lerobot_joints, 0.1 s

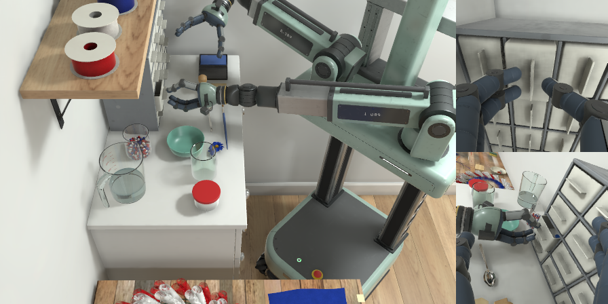R joints 85 102 12 73 -105 -16, 309 -523 241, 90 29 -32, 40 -84 37, 126, tips 0 -75 146, 12 74 147, -12 74 147. L joints -62 81 131 73 11 108, 453 -504 120, 61 -78 -10, 6 -8 99, 22, tips 0 20 145, 12 -20 147, -12 -20 147. Torso joints 673. Camera 1140 398 1083, -49 -46 -74, -70 72 1
{"right_j1.pos": 84.6, "right_j2.pos": 101.8, "right_j3.pos": 12.4, "right_j4.pos": 73.3, "right_j5.pos": -105.2, "right_j6.pos": -15.7, "right_grip.pos": 100, "right_thumb_x.pos": 0.0, "right_thumb_y.pos": -74.9, "right_thumb_z.pos": 145.6, "right_index_x.pos": 11.5, "right_index_y.pos": 73.6, "right_index_z.pos": 146.7, "right_middle_x.pos": -11.5, "right_middle_y.pos": 73.6, "right_middle_z.pos": 146.7, "left_j1.pos": -62.2, "left_j2.pos": 80.9, "left_j3.pos": 131.2, "left_j4.pos": 73.0, "left_j5.pos": 10.6, "left_j6.pos": 108.3, "left_grip.pos": 18, "left_thumb_x.pos": 0.0, "left_thumb_y.pos": 19.6, "left_thumb_z.pos": 145.4, "left_index_x.pos": 11.5, "left_index_y.pos": -19.6, "left_index_z.pos": 146.6, "left_middle_x.pos": -11.5, "left_middle_y.pos": -19.6, "left_middle_z.pos": 146.6, "t1.pos": 673.5}

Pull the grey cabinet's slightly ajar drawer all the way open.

{"right_j1.pos": 84.6, "right_j2.pos": 101.8, "right_j3.pos": 12.4, "right_j4.pos": 73.3, "right_j5.pos": -105.2, "right_j6.pos": -15.7, "right_grip.pos": 100, "right_thumb_x.pos": 0.0, "right_thumb_y.pos": -74.9, "right_thumb_z.pos": 145.6, "right_index_x.pos": 11.5, "right_index_y.pos": 73.6, "right_index_z.pos": 146.8, "right_middle_x.pos": -11.5, "right_middle_y.pos": 73.6, "right_middle_z.pos": 146.8, "left_j1.pos": -61.7, "left_j2.pos": 81.0, "left_j3.pos": 143.6, "left_j4.pos": 72.8, "left_j5.pos": 10.2, "left_j6.pos": 108.4, "left_grip.pos": 11, "left_thumb_x.pos": 0.0, "left_thumb_y.pos": 14.9, "left_thumb_z.pos": 145.3, "left_index_x.pos": 11.5, "left_index_y.pos": -14.5, "left_index_z.pos": 146.5, "left_middle_x.pos": -11.5, "left_middle_y.pos": -14.5, "left_middle_z.pos": 146.5, "t1.pos": 673.4}
